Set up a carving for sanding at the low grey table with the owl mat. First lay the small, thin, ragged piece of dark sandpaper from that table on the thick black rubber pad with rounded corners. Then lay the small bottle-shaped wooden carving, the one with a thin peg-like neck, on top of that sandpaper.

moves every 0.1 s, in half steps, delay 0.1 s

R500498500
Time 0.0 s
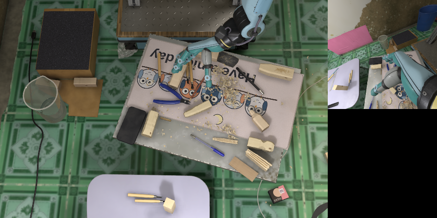C569 R503809391472565429417521552096t515488623i521606624m504606625r487607622l472604602e551680436

Rm500498500
Ri498500500m500481499r500489501l500498501
Ri496500500m500456485r500458494l502476507
Ri495500500m502445462r502437467l506446496
Rm502460457r503451448l507440468
Ri498500500m502484470l505463455
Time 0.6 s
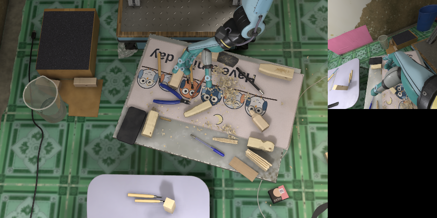C569 R503809391472565429417521552075t515488623i517605624m505552598r489549601l476561605e551680436

Rl501490466
Rm500499494l500500486
R499498503i499500500m500500496r500500495l500501494
R507506514497510495500t500503501i500496501m500500497
R520518533493524490500t500505501i500495501
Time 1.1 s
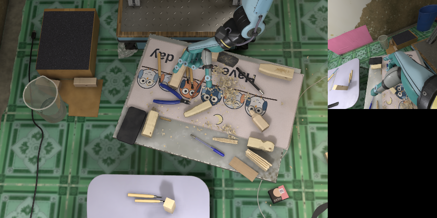C569 R503809391472565429417521552071t515488623i515605624m506544575r490540568l479539561e551680436

R538534556489540483500t500508501i500493501
R551548576484552477500t500509501i500493501
R562558588483556471500t500510500i500491500
R565562593482558466500t500510500i500490500
R565564593481554465500t500511500i500490500
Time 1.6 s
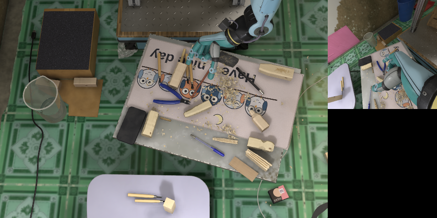C569 R512818405459563434442538572051t515501625i515592625m506544575r490540566l479539560e553684435

R565564593480552463500t500503500i500499500
R565564593479546461500t500504500i500495500m500500498r500501498l500500498
R564566592479542458500t499500500i500498500m500500499r500501500l501500500
R563568593478536460500t500504500i500495500
R561568591478530460500t500506500i500495500m500500501r500500501l500500501
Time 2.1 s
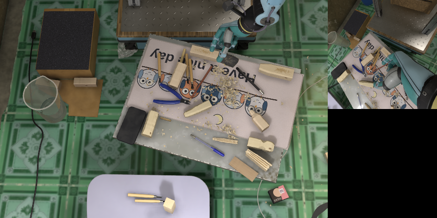C569 R526833425454565440484561578040t515509625i515584625m506544573r490541566l479539559e563690443

R561572591477520462500t500509500i500495500
R562574588477512462500t500503500i500495500
R559578584478502464500t500503500i500496500e602602699
R555580574478494467500t500499500i500499500
R543576553479490473500t500504499i500496499m500500498r500500498l500500499
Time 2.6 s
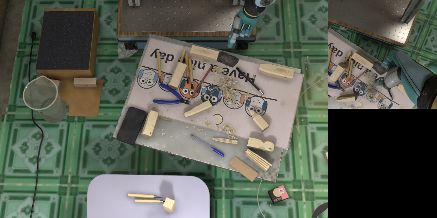C569 R541851445467566432514574565029t515516625i515577626m506544574r490541566l479539560e586709481

R528566532483488478500t500501500i500499500m501500500r500499500l501500500
R513548513490492485500t500501500i500499500m500500501
R505528504494494492500t500504500i500496500m500500499r500500499l500500499
Rt500501500i499500500m499500500r500501500l499500500
Ri500501500l500500501
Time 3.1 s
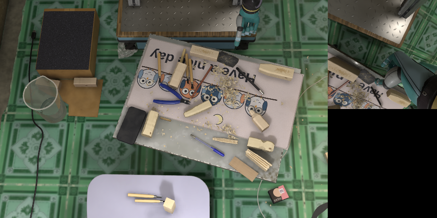C569 R545861449477563426518578560024t515519624i515573625m506544573r490540565l479539559e590724500

Rm500500501l500500501
hold
hold
hold
hold
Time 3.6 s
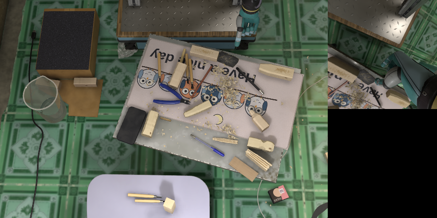C569 R545861449478563425518578560026t515518624i515575625m506544574r490541566l478539560e590724500

R498498501
hold
hold
R497500499
R487510487
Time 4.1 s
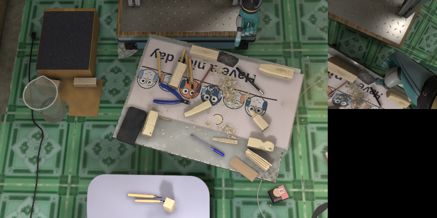C569 R545861449478563425518578560026t515518624i515575625m506544574r490541566l478539560e590724500

R474522472
R466534460
R467536457
R473532463
R480524470
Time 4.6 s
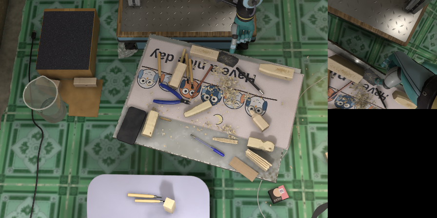C569 R540867442477563425518578560026t515518624i515575625m506544574r490541566l478539560e590734492

R490514482
hold
hold
hold
hold
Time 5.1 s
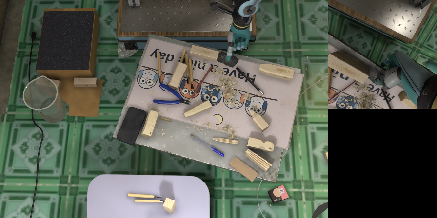C569 R538870439478563425518578560026t515518624i515575625m506544574r490541566l478539560e590736490

hold
hold
R500502500
R500506500
R500510500
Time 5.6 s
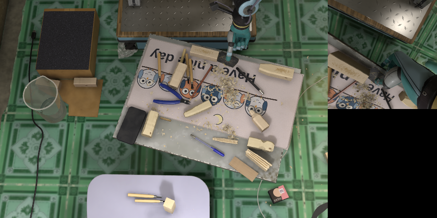C569 R538870439478563425518578560026t515518624i515575625m506544574r490541566l478539560e590736490

R500510500
R500510500
R500496500
Rt500503500
Rt500504500
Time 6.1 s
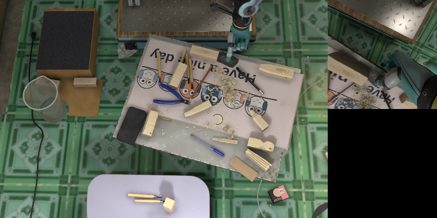C569 R538871440478562425518578560028t515516624i515575625m506544574r490541566l478539560e590737491

hold
hold
hold
hold
Rt500502500
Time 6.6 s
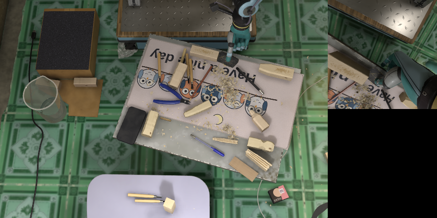C569 R538871439478563425518578560027t515518625i515575625m506544574r490541566l478539560e590737490

hold
hold
hold
hold
hold
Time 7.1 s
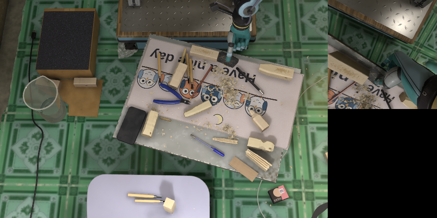C569 R538871439478563425518578560027t515518625i515575625m506544574r490541566l478539560e590737490

Rt500503499
hold
R504500502
R508500504
R512500507
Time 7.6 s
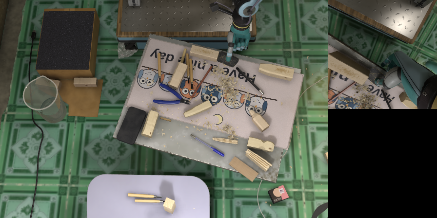C569 R538871439478563425518578560026t515518624i515575625m506544574r490541566l478539560e590737490

R513500508
R511500509t499503500
R509500511
R508500512
R509500513
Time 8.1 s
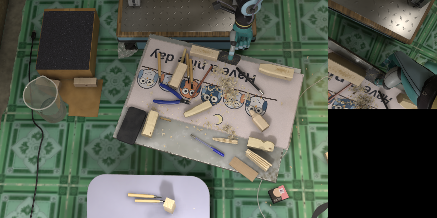C569 R540871441478563425518578560028t515517624i515575625m506544574r490541566l478539560e590736492

R507502514t499505500
R506502516t499506500
R507502517
R507500517t499508499
R503498512t500507499
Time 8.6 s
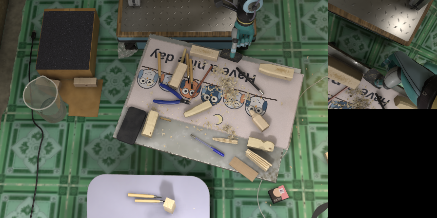C569 R542872444478563425518578560027t514517625i515575625m506544574r490541566l478539560e590736496

hold
hold
hold
hold
Rt501505499
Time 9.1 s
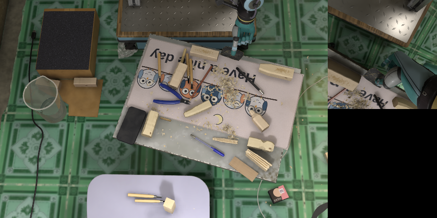C569 R543872446478563425518578560026t514519624i515575625m506544574r490541566l478539560e590736496

hold
Rt502505499
Rt502505500
hold
hold
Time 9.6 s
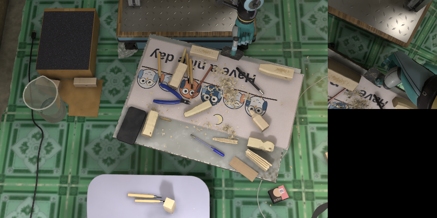C569 R543871446478563425518578560025t514519624i515575625m506544574r490541566l478539560e590735497

Rt502504500
hold
R500496500t501502500i500498500
R499490498t501504500i500497500l501500499
R498486497500502500500t500501500i499500500l501500500
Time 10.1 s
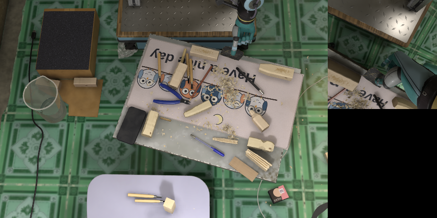C569 R543871446478563425518578560024t515519625i515574625m506544574r490541566l478539560e590735496

R496486498496502501500t500503500i500498500
R497490499492502503500t500505500i500495500
R498494504488500503500i500495500
R501496504488500503500t500505500i500495500
R499496506488500503500t500504500i500495500
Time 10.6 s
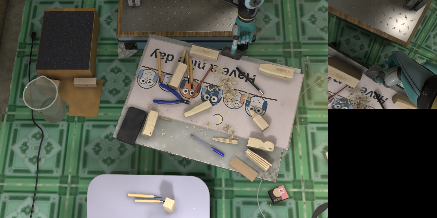C569 R542869445476559423517581556016t515525625i515570625m506544574r490541566l479539560e590736503

R501496504489500502500t500502499i500497499
R499498503492500503500t499500500i500499500e499502510
Rt499500500e502488474
Rt500504499i500496499m500500499r500500499l500500499e503478447
Ri500496499m500500497r500500497l500500498e502478446
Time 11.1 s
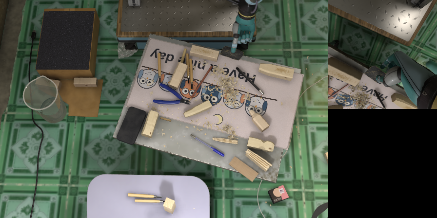C569 R542869446475554419516584551012t515528624i515567625m506544574r490541566l479539560e590735504

R501498502t500501500i500499500m500500501r500499500l499500500e500480447
R498498501497500499500t500498501l500500501e499494474
R500496500494500502500t500501500i500499500m500500501r500500501l500501500e499504510
R500496500489500502500t500499500i500501500m500500501r500500501l501500500e500514543
R500496500488500503500t500503500i500498500
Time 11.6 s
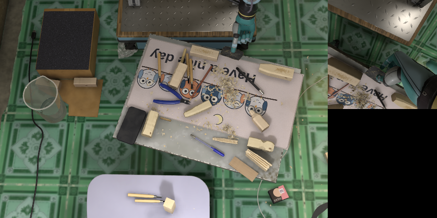C569 R542869446475552418515585550008t515530624i516564625m506543574r490540565l479539559e590734501

R499494498491500504500t500503501i500497501
R498492497
R498490497t500504500i500495500
R498490497t499506500i500494500m500500499
R499492498t500506500i501494500
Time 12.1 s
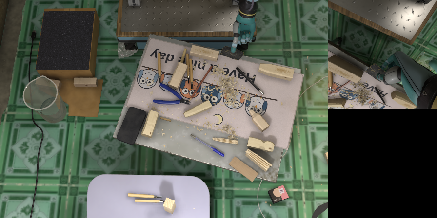C569 R542867445474547416514588545002t515535625i516560626m506543575r491540566l479539559e590735506

R499494498t500505500i501494500
Rt500506499i501494499
Rt500506500i501494499
Rt500507499i501494498
Rt500507499i501493498
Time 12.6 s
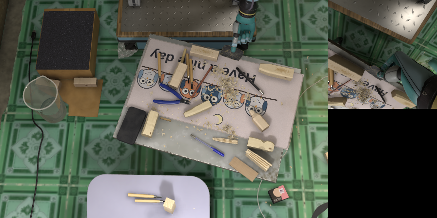C569 R542866445474547416514588545000t515540626i517555627m506543574r491540566l479539559e590735505

Rt500506498
Rt501507497i501491497m500500498r500501498l500501498
Rm500500497r500500497l500500498
Rm500500497l500500497
Rm500500497r499500497l500500498
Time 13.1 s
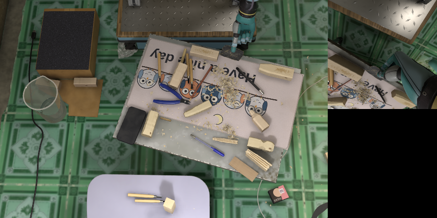C569 R542866445474547416514588545000t515540625i516554626m506543571r491540564l479539557e590735505

Rl500501498
Rm500500498
Rr500501499
hold
hold
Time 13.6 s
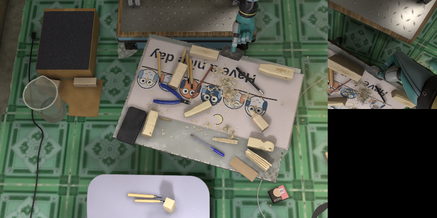C569 R542866445474547416514588545000t515539625i516554626m506543569r490541561l479540555e590735505

hold
hold
R498476501502496499500
R494454499506492498500
R488428489517488496500
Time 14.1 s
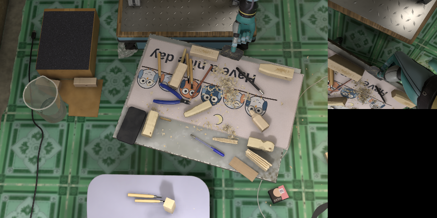C569 R542863445476548416513587547000t515539625i516554626m506543568r490541561l479540555e590731504

R481416479525484495500
R472414468533480492500
R464418461535476491500i501493498
R460428455537474490500
R457434450537474490500e400390302
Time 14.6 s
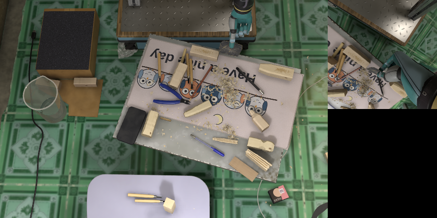C569 R537848440489565425509576565000t515539625i516554626m506543568r490541561l479540555e583707471

R452440446535472488500e375398304
R448444444534470489500e353408317
R443450440531468489500
R440454439528466488500
R439460438524466489500
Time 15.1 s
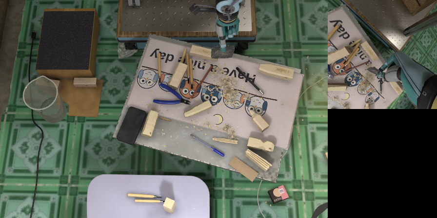C569 R527837429510582444498556583000t515539625i516554626m506543568r490541561l479540555e552686433

R437466439520466487500e329448400
R435470435515464487500e366466433
R429474434514462486500
R424476433513458487500
R418480432510458486500
